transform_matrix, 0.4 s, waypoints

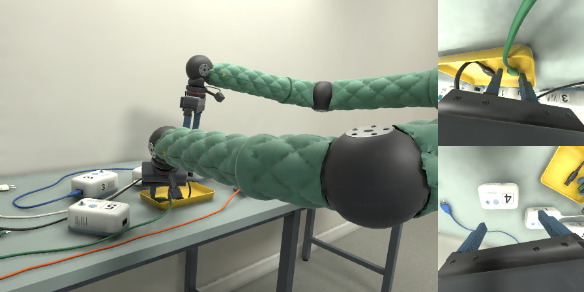R 913 -428 159, 9 -1 -100, 13 99 0, 110. L 953 -187 21, 17 -58 -80, 96 29 0, 35. Camera 764 722 350, 4 -98 -19, -100 -6 6
right matrix: -0.988 0.127 0.088 0.913 0.127 0.992 -0.013 -0.428 -0.089 -0.001 -0.996 0.159; gripper: 0.110
left matrix: -0.228 0.958 0.173 0.953 0.762 0.286 -0.580 -0.187 -0.606 0.000 -0.796 0.021; gripper: 0.035

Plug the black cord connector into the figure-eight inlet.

right matrix: -0.988 0.126 0.088 0.913 0.125 0.992 -0.013 -0.428 -0.089 -0.002 -0.996 0.159
left matrix: -0.293 0.931 0.218 0.934 0.747 0.365 -0.555 -0.151 -0.596 0.000 -0.803 0.076
